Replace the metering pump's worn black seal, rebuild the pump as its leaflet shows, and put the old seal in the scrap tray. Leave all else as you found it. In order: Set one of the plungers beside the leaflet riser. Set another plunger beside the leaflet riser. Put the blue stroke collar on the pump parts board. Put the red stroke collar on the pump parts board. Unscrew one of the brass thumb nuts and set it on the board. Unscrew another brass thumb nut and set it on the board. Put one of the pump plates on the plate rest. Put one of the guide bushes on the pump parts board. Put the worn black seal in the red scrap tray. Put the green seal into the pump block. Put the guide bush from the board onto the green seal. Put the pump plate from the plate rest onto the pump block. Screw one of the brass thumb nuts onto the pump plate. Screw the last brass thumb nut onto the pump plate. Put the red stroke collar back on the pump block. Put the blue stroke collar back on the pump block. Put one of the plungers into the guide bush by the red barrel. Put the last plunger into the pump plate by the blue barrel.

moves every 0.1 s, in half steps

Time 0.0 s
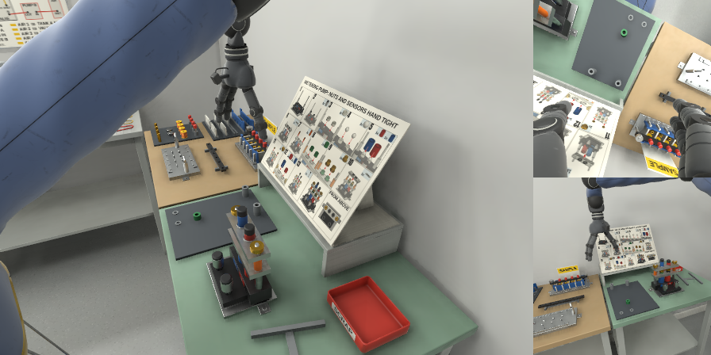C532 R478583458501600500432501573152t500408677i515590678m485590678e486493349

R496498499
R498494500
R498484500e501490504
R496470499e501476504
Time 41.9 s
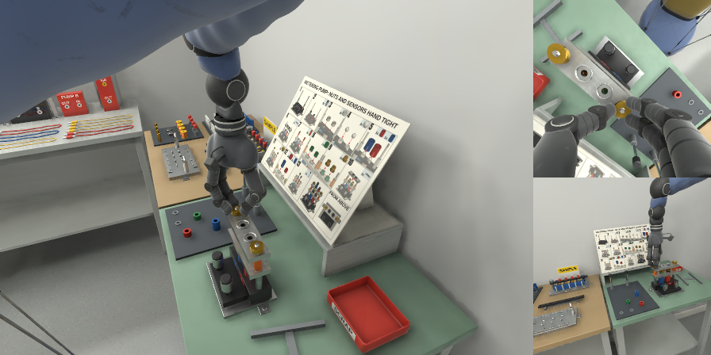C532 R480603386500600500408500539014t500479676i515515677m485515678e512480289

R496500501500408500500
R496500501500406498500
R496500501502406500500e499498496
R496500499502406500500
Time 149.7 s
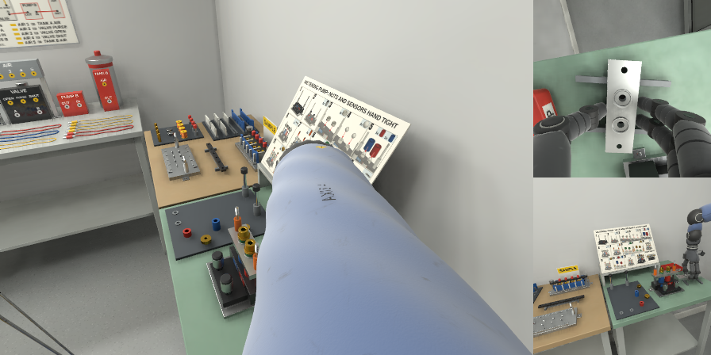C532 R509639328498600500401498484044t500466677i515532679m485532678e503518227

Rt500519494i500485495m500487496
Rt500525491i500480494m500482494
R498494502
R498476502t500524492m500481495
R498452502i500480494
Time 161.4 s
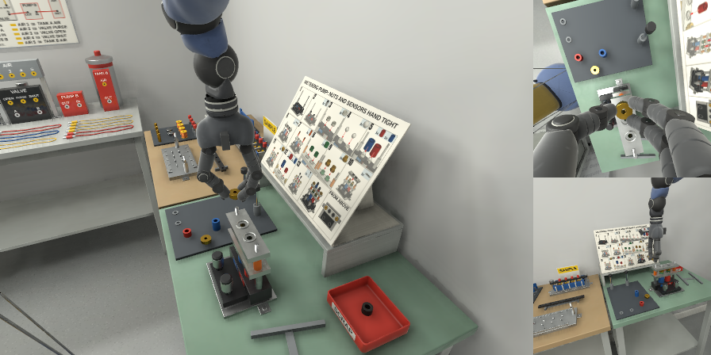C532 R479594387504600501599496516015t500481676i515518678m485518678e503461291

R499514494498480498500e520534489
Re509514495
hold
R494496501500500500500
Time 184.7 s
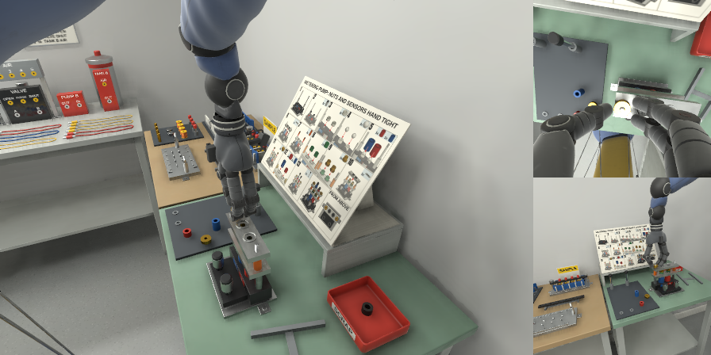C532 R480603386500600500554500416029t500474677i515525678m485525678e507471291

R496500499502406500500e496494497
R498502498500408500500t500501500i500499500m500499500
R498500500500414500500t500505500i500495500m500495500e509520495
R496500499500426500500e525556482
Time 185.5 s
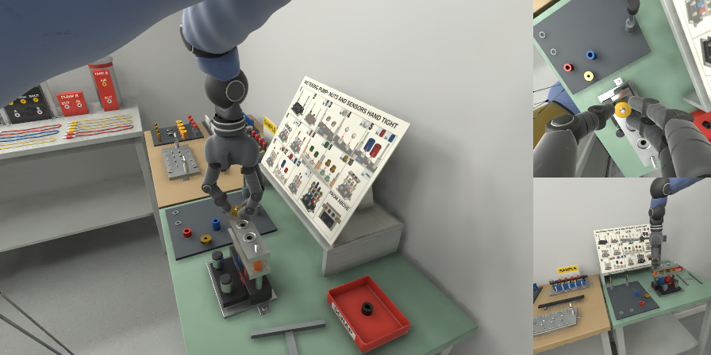C532 R480603386500600500599500484019t500477678i515519679m485517678e510477290

Rm500495500
R498498500500518500500t500508498i500494498m500496499
R498498500500546500500t500515494i500488495m500492496
R496498499500570500500t500517493i500487495m500491495
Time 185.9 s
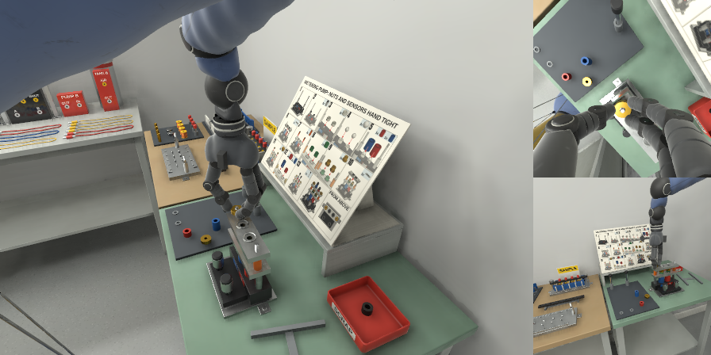C532 R480603386500600500592500461015t500478677i515517678m485515678e511478289

R496498499500584500500t500517493m500490495e505512495
R498498500500592500500t500519493i500486495m500489496
R498496500498594500500t500520492i500485494m500487495e505510497
R498496498498594502500i500484494
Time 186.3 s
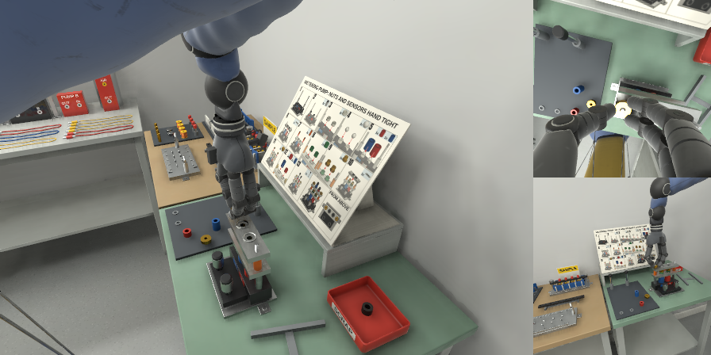C532 R480603386500600500546500411015t500479677i515517678m485515677e511480289

R498498498498594500500t500521491e505512495
R498498498498594500500i500485494
R496496497500594500500e503510494
R496496497500594500500
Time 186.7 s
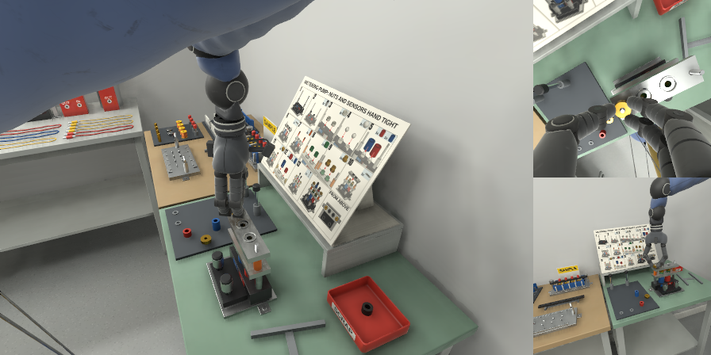C532 R480603386500600501476501403014t500479677i515516678m485515677e512482288

R496498497498594500500
R496498497498592500500e505514497
R497496495498592500500
R497496495498594502500e503508494
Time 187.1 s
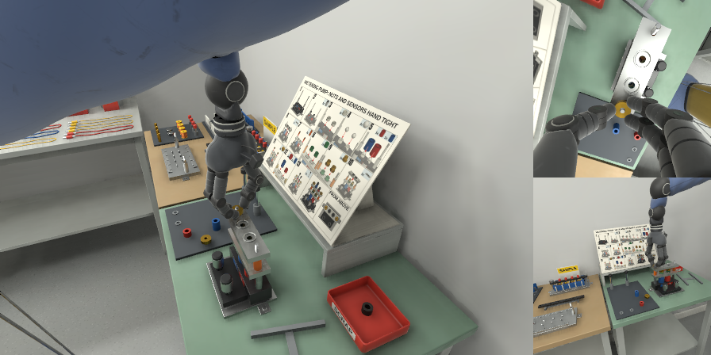C532 R480603386500600500418500442014t500479677i515516678m485515677e513485288

R495498495498594502500
R495496495498594500500
R494496497498594500500e503508496
R494498497498592500500
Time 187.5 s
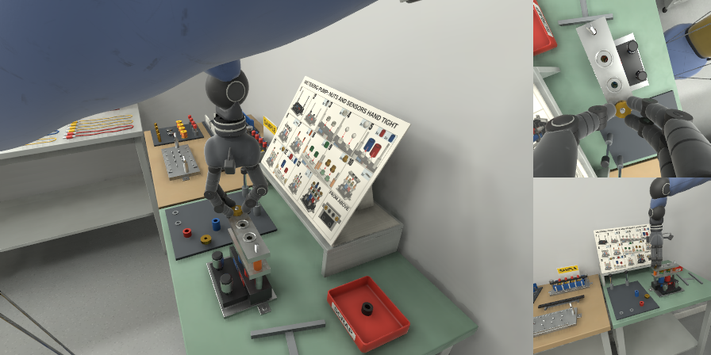C532 R480603386500600500400500502014t500479677i515516678m485515678e514486288

R494496497498592502500
R494496497500594502500e503512492
R494498497500594500500
R492496497500594500500e503512492
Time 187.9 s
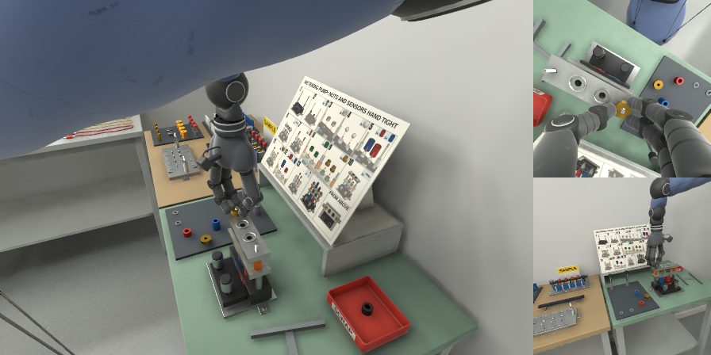C532 R481603386500600500426500567014t500479676i515516678m485516678e514488288

R494496499500594502500e501508494
R494496499498592502500
R494496499498592502500t500519492m500485493
R494498501500594500500e505514495
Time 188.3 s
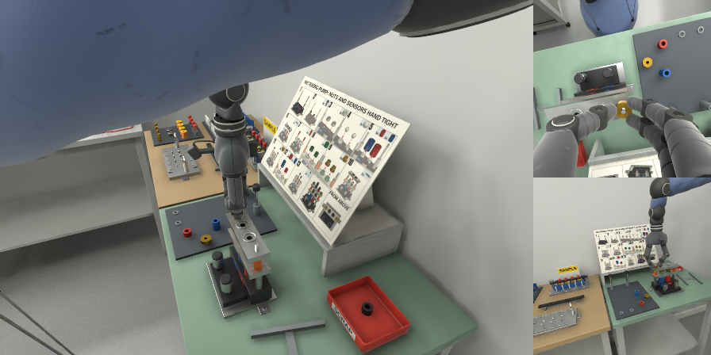C532 R480603386500600500496500600014t500481676i515516678m485517678e515489288

R496498501500594500500
R496498501500590500500e501504494
R496498501500580500500e492478497
R496500501500564500500e492478497
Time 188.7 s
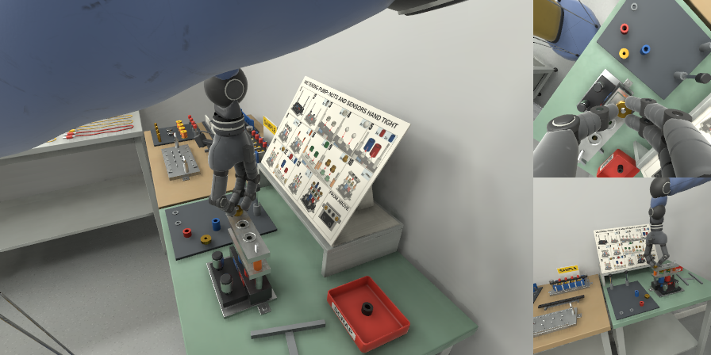C532 R480602386500600500556500583004t500488673i515513677m485515677e514487288

R498504500500536500500t500513495i500490496m500487495
Rm500489496
R498506498t500508497i500490496
Rt500509497m500488496
hold
Rt500502499i500497498m500495498
R498506498t500491502i500507500m500505500
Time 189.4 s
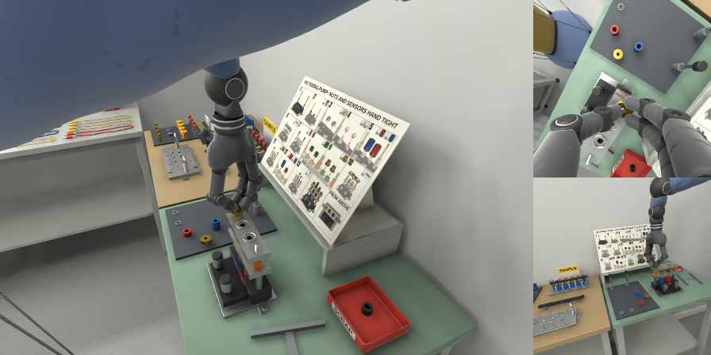C532 R480602386500600500564500577003t500489673i515512677m485515677e513486288

Rt500485504i500512501m500510501
Rt500484505i500514502m500511502
Rt500482505
Rt500481506i500504501m500503501
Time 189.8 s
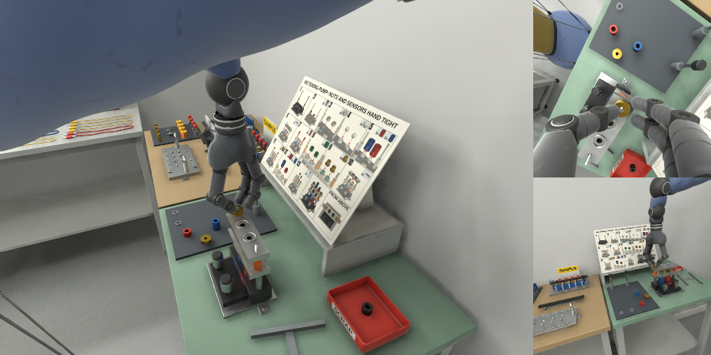C532 R480602386500600500564500576023t500480674i515525678m485525678e513486288

Rt500484504
Rt500499501i500499500
Rt500505499
Rt500507499
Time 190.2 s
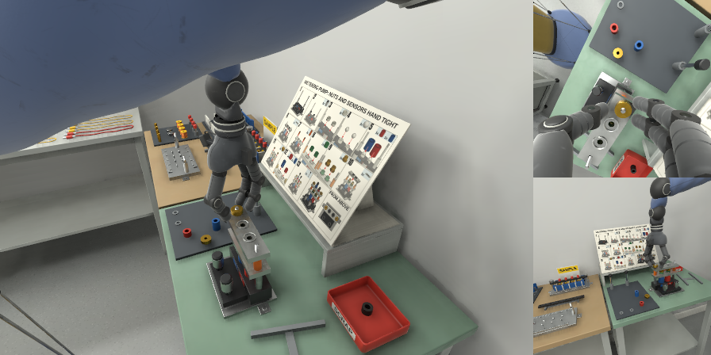C532 R480603386500600500564500577034t500469678i515525678m485526679e514486288

Rt500504499
Rm500499499
R496492501500496500500t500499500i500501500m500501500
R493474503500486500500t500499500m500501500
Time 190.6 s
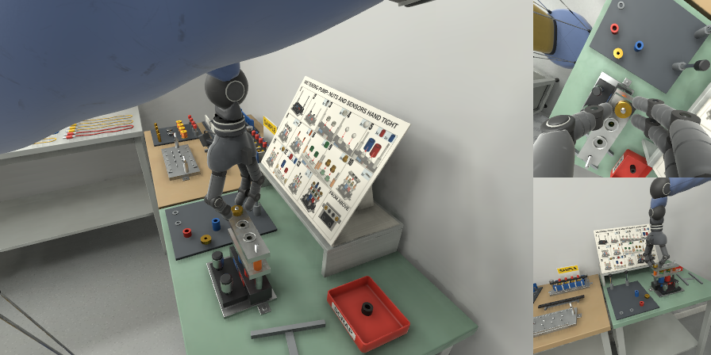C532 R480603386500600500563500577030t500473677i515525678m485525678e514486288

R487462506500466500500
R476466512500436502500e492476511
R471478517500416502500e492476521
R473490516500420500500
